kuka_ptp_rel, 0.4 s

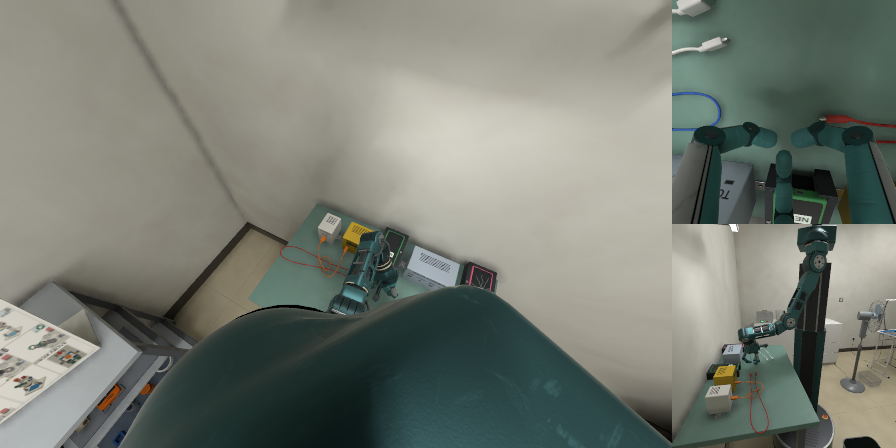R joints 60 18 65 -40 -106 -60, 188 -346 47, -10 -3 -99, 99 -5 -10, 18, tips 0 -17 136, 15 9 136, -15 9 136. Torso joints 834. Base. Head -38 57. Camera 85 -43 896, 43 -33 -84, -61 -79 0

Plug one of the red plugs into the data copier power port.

PTP_REL {A1 -3.62, A2 3.07, A3 -8.23, A4 13.33, A5 -2.58, A6 20.87}
